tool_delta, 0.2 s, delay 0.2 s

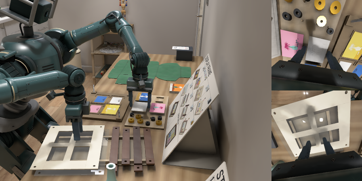R -197 516 819, 0 100 0, -2 0 100, 41. L 19 557 1120, 0 100 1, -99 0 17, 70. Base. Camera 588, 0 40 92, 100 0 0

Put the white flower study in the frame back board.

R500500500 L500500500500501500481 B500500500
